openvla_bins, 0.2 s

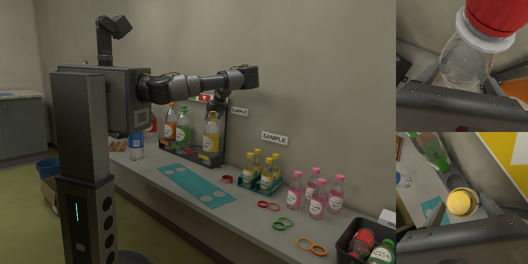R 86 -85 1564, -25 71 66, 90 -8 42, 81. L -361 -112 1964, 39 50 78, 83 17 -52, 94. Base. Camera 629, 4 -96 -27

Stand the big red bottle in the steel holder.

128 123 126 128 128 128 187 128 126 127 128 128 128 183 128 128 128
